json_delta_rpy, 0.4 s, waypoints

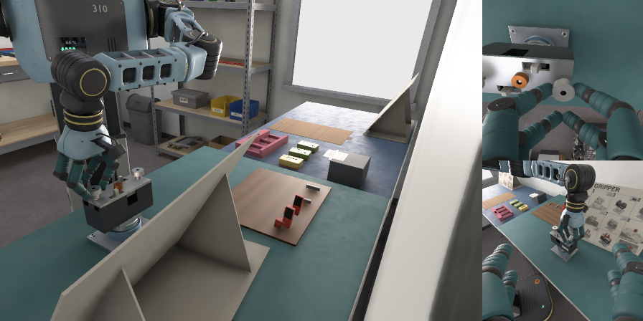R 325 -302 351, 30 83 -48, 93 -37 -6, 112, tips 19 -66 131, 19 66 131, -19 66 131, -19 -66 131. L 423 -96 143, -19 -7 -98, 46 -89 -2, 20, tips 19 18 131, 19 -17 130, -19 -7 127, -19 7 127. Base. Camera 1032 -160 460, -74 52 -42, 56 83 4

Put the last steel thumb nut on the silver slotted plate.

{"right": {"position": {"x": -0.2, "y": 0.4, "z": 0.2}, "rotation": {"roll": 0.1, "pitch": 0.0, "yaw": 0.0}}, "left": {"position": {"x": -0.1, "y": 18.2, "z": -0.7}, "rotation": {"roll": -0.1, "pitch": -0.1, "yaw": -58.0}, "grip": 0.04, "thumb": {"thumb_x": -0.1, "thumb_y": -8.5, "thumb_z": -2.5}, "index": {"index_x": 0.0, "index_y": 10.9, "index_z": -4.0}, "middle": {"middle_x": 0.0, "middle_y": 1.1, "middle_z": -1.2}, "ring": {"ring_x": 0.0, "ring_y": -1.2, "ring_z": -1.2}}}
